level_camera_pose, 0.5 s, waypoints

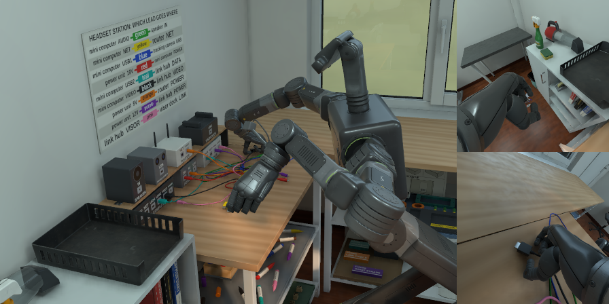R 69 909 2173, -4 99 16, 97 0 24, 20, tips 16 22 106, 17 70 107, 7 43 74, -10 40 66, -22 39 59. L -13 638 1180, -34 91 23, 57 0 82, 7, tips 17 -31 107, 18 -62 108, 6 -43 74, -10 -40 66, -22 -39 60. Base. Camera 907, -2 38 92, 100 6 0
R517727793496599516597500524020t500500500i500500500m500500500r500500500l500500500 L497660545466591523557500582007t500500500i500500500m500500500r500500500l500500500 B500500500

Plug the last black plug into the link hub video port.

R517727792496599516597500524013t501506500i500497500m500500499l500500499 L497660545466591523557500582006
